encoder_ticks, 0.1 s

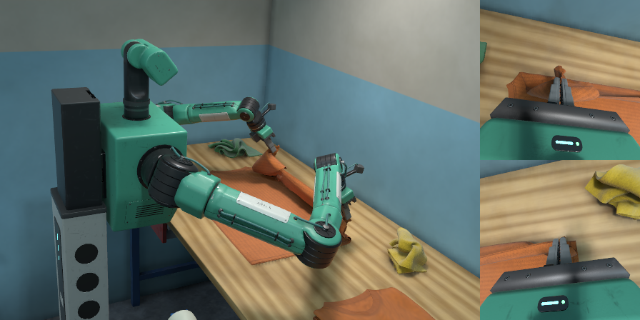R joints 69 42 -67 101 53 -85 53, 689 -224 887, 47 -1 -88, 1 -100 2, 3. L joints 70 48 -63 108 53 -84 52, 681 253 945, 57 0 -82, -1 -100 0, 3. Torso joints 549. Base. Camera -392 -1460 1696, 44 82 -37, 89 -45 6
2832,2531,1289,3202,2655,1079,2646,3,2847,2597,1332,3274,2647,1093,2645,3,549,0,0,2048

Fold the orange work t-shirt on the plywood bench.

2816,2552,1290,3251,2630,1084,2674,0,2827,2628,1338,3343,2639,1082,2680,1,549,0,0,2048
